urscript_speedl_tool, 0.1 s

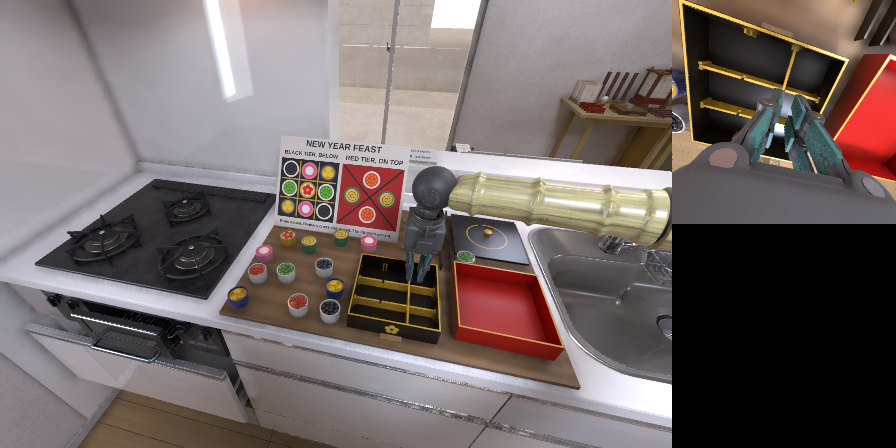R 195 539 512, 0 100 0, 97 0 -22, 14. Base. Camera 653, 0 61 79, 100 0 0

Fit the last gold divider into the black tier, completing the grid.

speedl(in_tool([0.215, 0.041, -0.053, 0.00, 0.00, 0.00]), a=5)
rq_move(223)
set_base([0.000, 0.000, 0.00])
